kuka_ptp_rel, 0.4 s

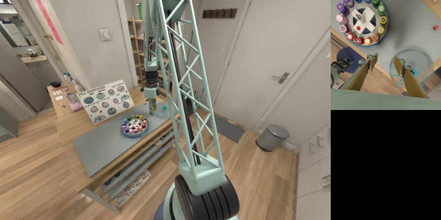R joints 26 33 116 2 31 -62, 639 -288 133, 0 2 -100, 57 -82 -1, 66. Torso joints 166. Base. Camera 41 151 746, 55 -54 -63, -70 -71 0

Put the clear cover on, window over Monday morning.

PTP_REL {A1 5.95, A2 3.40, A3 -7.48, A4 0.49, A5 4.18, A6 4.51}
